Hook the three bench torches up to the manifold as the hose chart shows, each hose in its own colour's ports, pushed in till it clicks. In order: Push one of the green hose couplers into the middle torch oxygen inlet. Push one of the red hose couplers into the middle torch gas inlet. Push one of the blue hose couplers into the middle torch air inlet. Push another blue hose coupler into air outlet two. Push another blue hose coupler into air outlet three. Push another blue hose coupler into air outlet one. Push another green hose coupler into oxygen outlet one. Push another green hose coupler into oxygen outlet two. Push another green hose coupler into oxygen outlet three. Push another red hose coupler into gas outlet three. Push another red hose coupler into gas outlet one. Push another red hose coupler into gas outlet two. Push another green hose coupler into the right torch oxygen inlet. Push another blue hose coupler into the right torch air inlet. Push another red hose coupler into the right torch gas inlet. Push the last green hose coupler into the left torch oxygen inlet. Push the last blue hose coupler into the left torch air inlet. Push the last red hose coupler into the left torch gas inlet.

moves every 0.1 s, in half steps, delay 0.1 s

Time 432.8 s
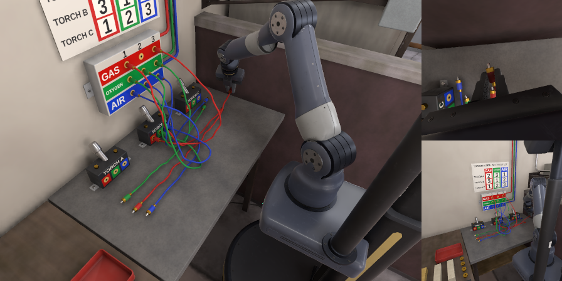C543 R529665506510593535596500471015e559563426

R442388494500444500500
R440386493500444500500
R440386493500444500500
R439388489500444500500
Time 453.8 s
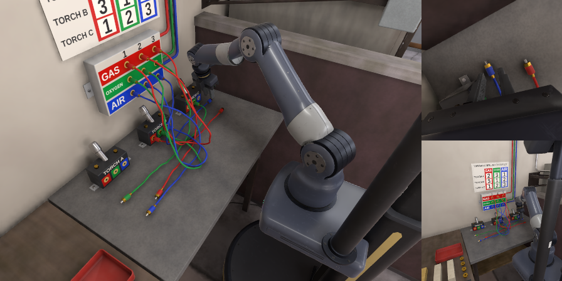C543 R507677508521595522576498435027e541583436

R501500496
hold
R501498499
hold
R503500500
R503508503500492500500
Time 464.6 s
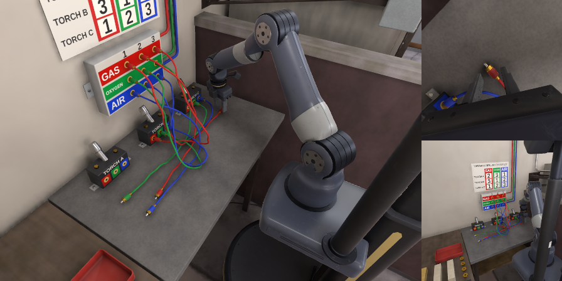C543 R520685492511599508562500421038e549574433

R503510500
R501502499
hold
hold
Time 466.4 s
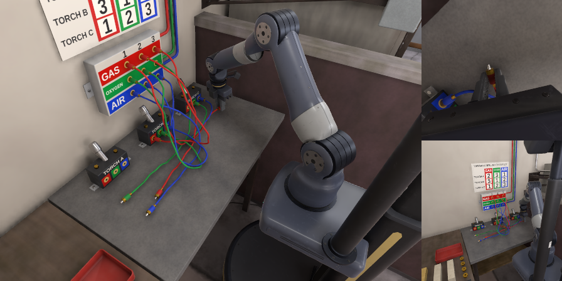C543 R519681492511599509567500426015e550572432

R487442499500452500500
R486454500499448501500
R484460502499444501500
R484460502500444500500
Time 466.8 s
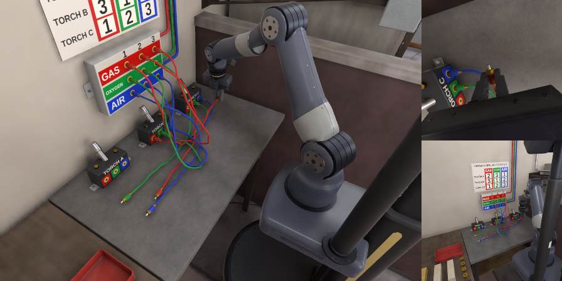C543 R515668492506599513592500461015e553565426

R484460502500444500500
R486460503499444501500
R486460503499444501500
R486460503500444500500
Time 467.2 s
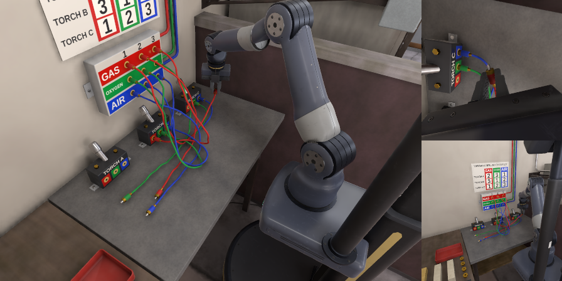C543 R512659492500599514600500503015e555563423

R484464502500444500500
R483470500499444501500
R480486495496446507500
R477504492493446513500
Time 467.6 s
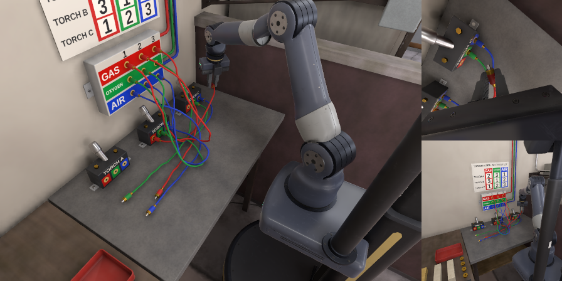C543 R508653492494599512592501539015e556561422

R474530486488448519500
R471554481484452523500
R468570478479454525500
R467578477478458523500
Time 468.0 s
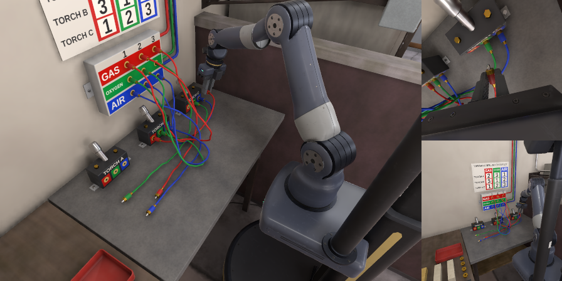C543 R501664488476597494566521572015e555567429

R464576482483466517500
R462570488489476512500
R469554492494486506500
R477538495499494501500
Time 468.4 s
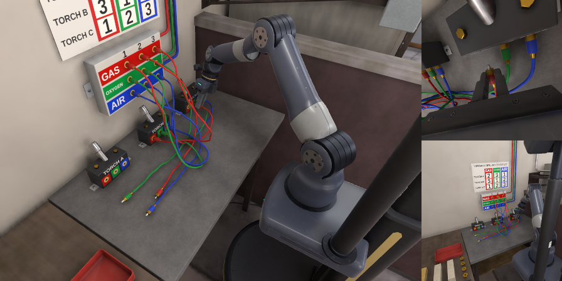C543 R493680486470593479548534581015e549579438

R489516497500498500500
R499504499
hold
hold
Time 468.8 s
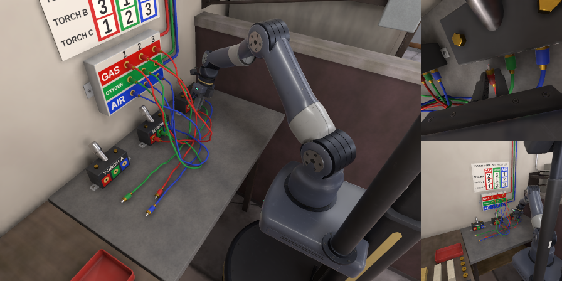C543 R491682486470593479548534581015e547581439

R493496504
R485494510
R485496510
R487498507
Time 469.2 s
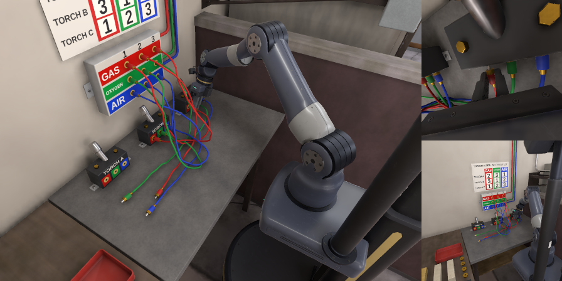C543 R489681487470593479548534581015e546583440

R487498507
R486498509
R483498512
R482498513501500501500
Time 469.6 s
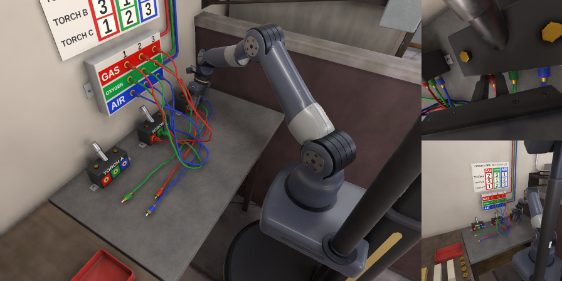C543 R487682488471593477548534581015e545585441

R482498513
hold
R494498506
R499498501
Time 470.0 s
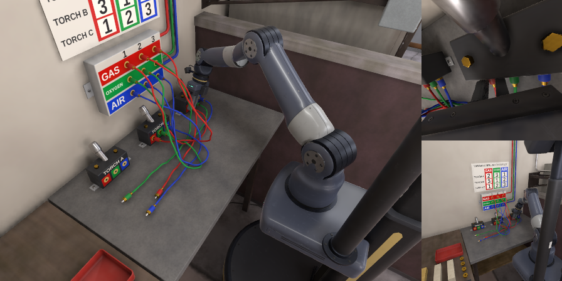C543 R486682489471593477547535581015e544587441

R504498498
R506498497
R506496497
hold
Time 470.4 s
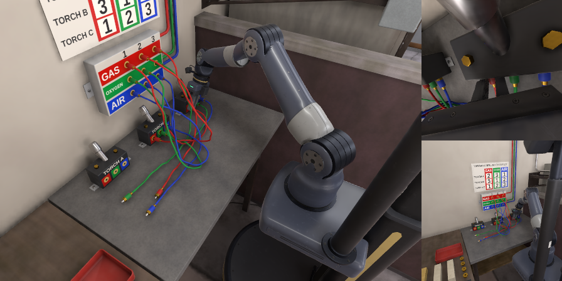C543 R486682489470593478547534581015e544585441

hold
R501498499
hold
hold
hold
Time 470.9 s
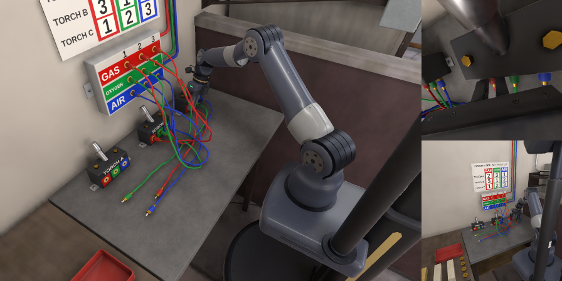C543 R486682489470593478547534581015e544585441

R501498499
hold
hold
hold
R501498499500500500513
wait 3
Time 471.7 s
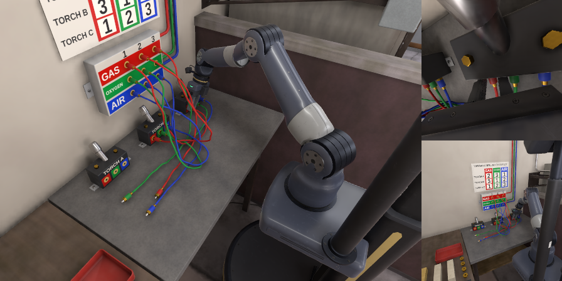C543 R486682489470593478547534581028e544585441

R503494500
R511474503
R523452499
R539442476503496500500
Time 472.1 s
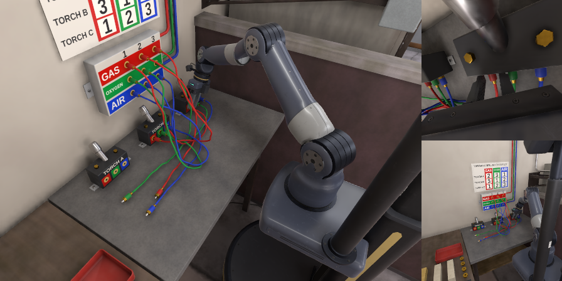C543 R488677489470593478547534581028e546582439

R555442451503492500500
R568450429503488500500
R574460416503486500500
R578462406503486500500
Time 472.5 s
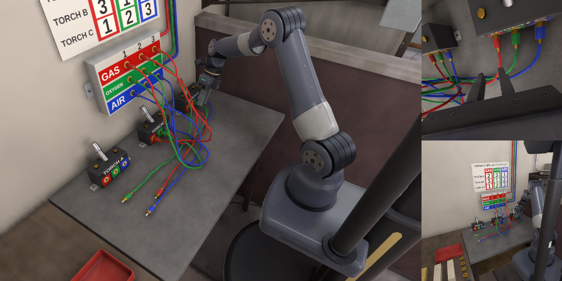C543 R502666475472593479541532586028e556565428

R577464405503486500500
R571464402503486500500
R567464398504484498500
R557468394506480500500
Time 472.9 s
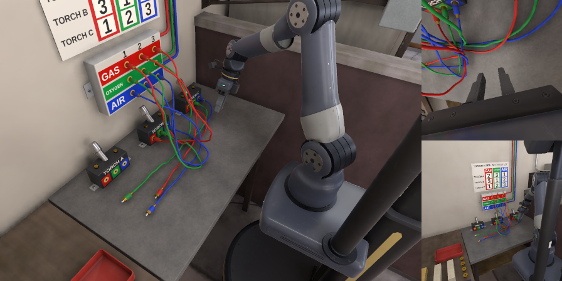C543 R518658454473594479531529590028e568551410

R545470389507474501500
R528474383506470503500
R514478381506468503500
R499482380509466503500
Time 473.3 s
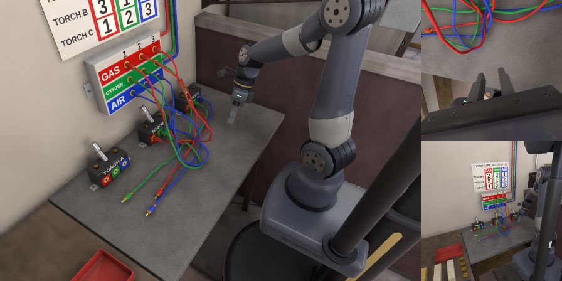C543 R525653429476595479511524597028e579544389

R484486380509462505500
R470490380507460507500
R458494385507460507500
R445498390507460507500
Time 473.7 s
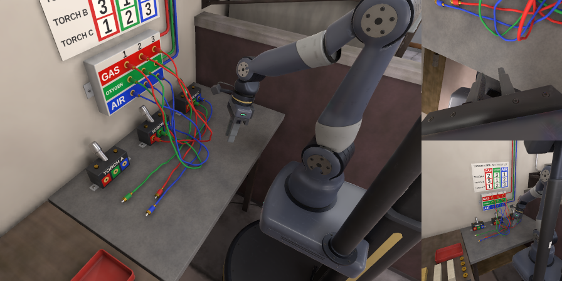C543 R521651406478595480485517597028e586543379

R437502395507458510500
R421506406506458511500
R407512417504460510500
R395520436502464510500
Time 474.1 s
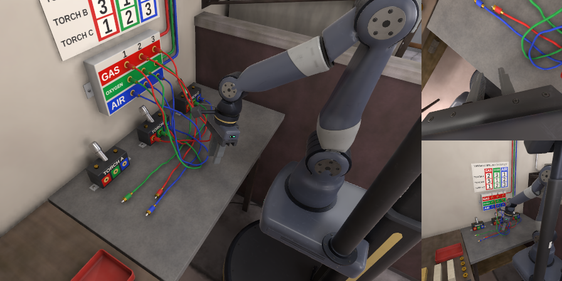C543 R503652382478595479452509588028e580543379

R387526456502468510500
R381530477502474510500
R378534494500478508500
R377536507500482506500
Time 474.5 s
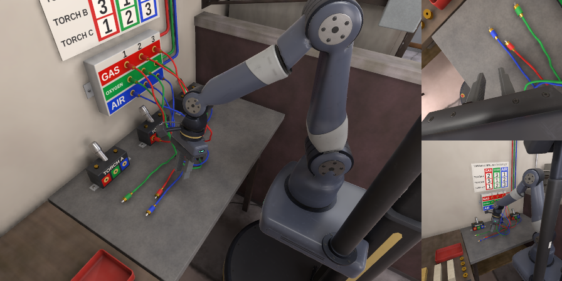C543 R478659375478594476435504576028e555549381

R380536516500484506500
R382538520500484506500
R384540517500484506500
R403542507500484506500
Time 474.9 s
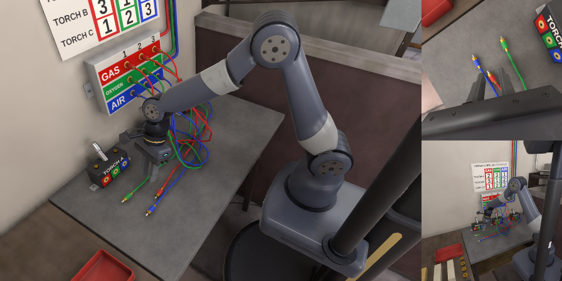C543 R453667378478594473426502567028e533562385

R424544496500484506500
R452540487500484503500
R476530482500486503500
R493516487
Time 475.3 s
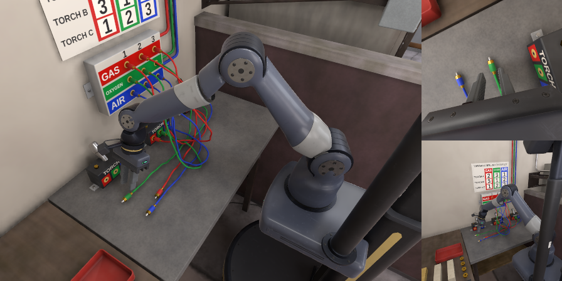C543 R441675376480594471418501558028e522572385

R500504497
hold
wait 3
R504498501
hold
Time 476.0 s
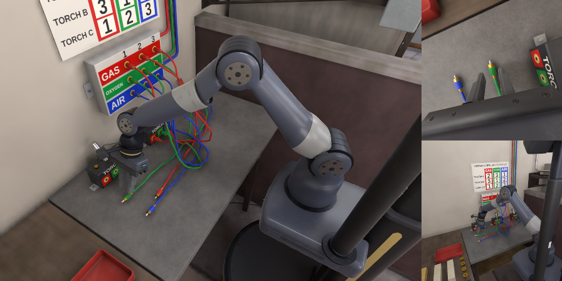C543 R441676376480593471418500558028e521572385

R503498503
hold
hold
R501500499
R500518494
